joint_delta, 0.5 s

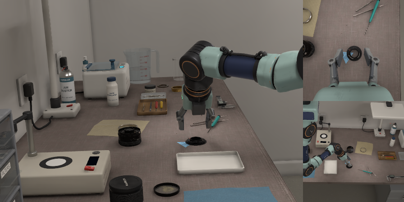R joints 42 -11 104 -26 -69 -131, 207 -315 53, 3 -57 -82, -100 -5 0, 60. Torso joints 461. Base. Camera 280 870 421, 3 -97 -25, -100 -2 -5

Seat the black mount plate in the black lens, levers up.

R506506432489562526500 B500500500
